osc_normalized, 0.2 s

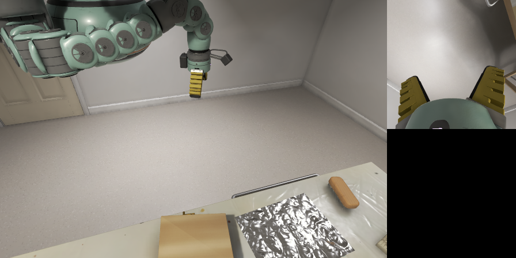R -19 356 203, -1 3 -100, 95 30 0, 87. Camera 528 629 521, -69 -37 -63, -48 88 1

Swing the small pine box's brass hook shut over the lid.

[0.163, 0.104, -0.022, 0.039, -0.024, -0.659, -1.00]
